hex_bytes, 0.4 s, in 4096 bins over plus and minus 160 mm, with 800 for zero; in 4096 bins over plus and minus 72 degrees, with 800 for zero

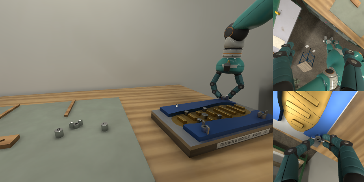R 361 162 517, 1 100 1, -80 0 60, 21, tips 0 -20 146, 12 19 146, -12 18 147. L -387 -251 -177, 0 100 0, 70 0 72, 126, tips 0 75 145, 12 -74 147, -12 -74 147. Base. Head -46 16. Camera 1066, 0 28 96, 100 0 0

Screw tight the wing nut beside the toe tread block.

7F97F6803802800872E848008687DA8007BE7E78007BE7E7800800800800800800000800800800800800800800800800800800800800800
